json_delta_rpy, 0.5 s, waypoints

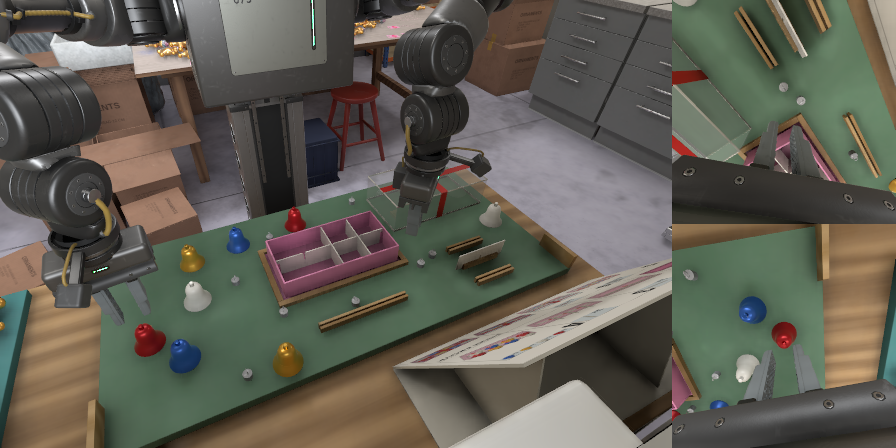R 559 -356 105, 0 0 -100, 12 -99 0, 24. L 543 113 95, 0 0 -100, 71 -70 0, 17. Base. Camera 963 -211 540, -70 29 -66, 38 93 0

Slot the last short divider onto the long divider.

{"right": {"position": {"x": 0.4, "y": 0.3, "z": -0.5}}, "left": {"position": {"x": 54.4, "y": 77.0, "z": -5.0}, "rotation": {"roll": 0.0, "pitch": 0.2, "yaw": 36.4}}, "base": {"forward": -0.1, "left": 0.0, "turn_left": 0.0}}
